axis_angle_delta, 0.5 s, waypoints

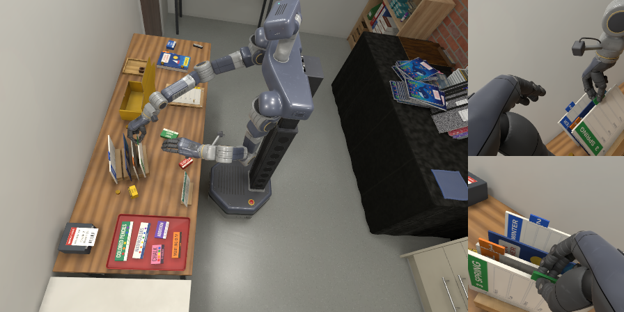R 651 175 183, -4 37 -93, 97 25 6, 0, tips 17 44 120, 22 56 123, 5 57 122, -10 41 66, -22 39 59. L 439 300 329, 55 -14 -82, -80 19 -57, 96, tips 15 12 123, 21 -106 124, 4 -106 125, -13 -107 122, -28 -104 102. Base. Camera 326 919 1322, -12 -52 -85, -99 -1 14

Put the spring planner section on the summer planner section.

right position: 0.0 0.0 10.0; rotation: -0.08 1.00 -0.03 0.6; thumb: 0.4 2.3 -1.4; index: -0.1 -1.1 -0.5; middle: 0.0 -0.9 -0.4; ring: 0.0 0.0 0.0; little: 0.1 0.0 -0.1
left position: 0.0 0.0 0.0; rotation: 0.31 -0.41 -0.86 0.8
base: 0.0 0.1 0.0
